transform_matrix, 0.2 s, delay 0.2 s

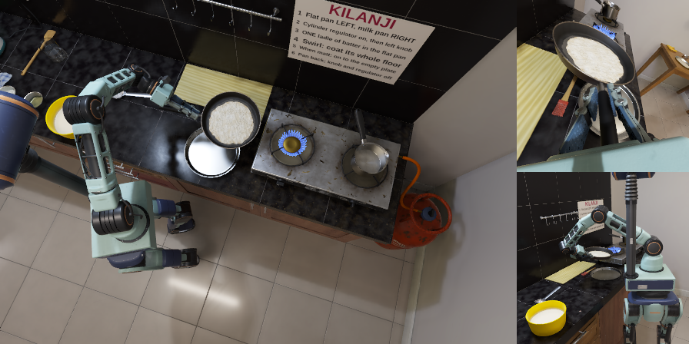R 328 433 1002, 72 -48 -51, -17 -82 55, 21. Base. Camera 488 -250 2244, 5 28 -96, 98 -18 0
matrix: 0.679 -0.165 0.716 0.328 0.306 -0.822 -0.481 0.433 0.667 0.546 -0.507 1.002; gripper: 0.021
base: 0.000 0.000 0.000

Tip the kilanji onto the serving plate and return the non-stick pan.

matrix: 0.670 -0.225 0.707 0.276 0.261 -0.820 -0.509 0.478 0.695 0.526 -0.491 0.984; gripper: 0.000
